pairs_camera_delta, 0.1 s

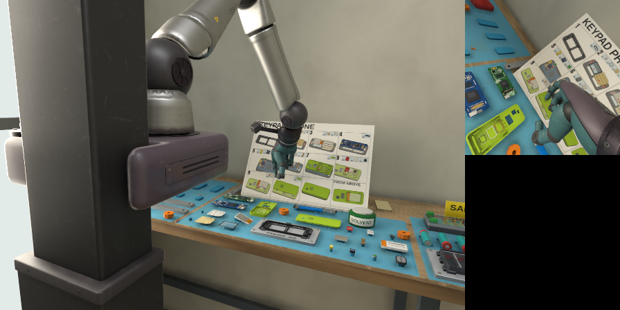R 147 73 966, -2 99 17, -3 -17 98, 30, tips 16 16 107, 16 78 108, 6 43 74, -10 40 66, -21 39 60. Base. Camera 1130, 2 -99 -17

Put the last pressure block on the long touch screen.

position x=+0 y=+0 z=+0 grip=+1 thumb thumb_x=+0 thumb_y=+0 thumb_z=+0 index index_x=+0 index_y=+0 index_z=+0 middle middle_x=+0 middle_y=+0 middle_z=-1 ring ring_x=+0 ring_y=+0 ring_z=+0 little little_x=+0 little_y=+0 little_z=+0 | base forward=-1 left=-52 turn_left=+0.0
